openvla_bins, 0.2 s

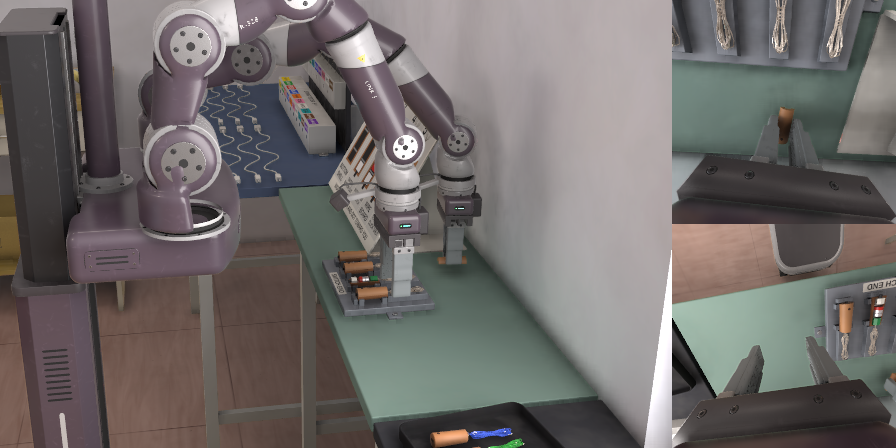R 92 86 1502, -1 93 36, -20 -35 91, 60. L 213 56 1768, 0 93 36, -6 -36 93, 19. Base. Camera 722, 0 -93 -36

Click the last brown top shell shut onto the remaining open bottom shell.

128 128 128 128 128 128 162 120 116 118 128 169 145 43 128 128 128
